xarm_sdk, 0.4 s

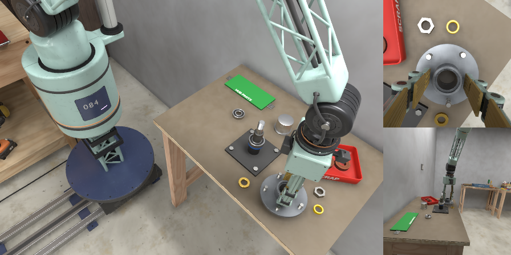R 845 255 63, 0 0 -100, 43 -90 0, 70. Base. Camera 947 -194 805, -48 40 -78, 65 76 0
arm.set_servo_cartesian([845.4, 254.6, 62.9, 180.0, -0.1, 25.5])
arm.set_gripper_position(338)
base.move(0.0, 0.0, 0.0)

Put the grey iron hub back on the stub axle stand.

arm.set_servo_cartesian([845.4, 254.9, 62.3, 179.9, -0.2, 25.5])
arm.set_gripper_position(145)
base.move(0.0, -0.2, 0.0)
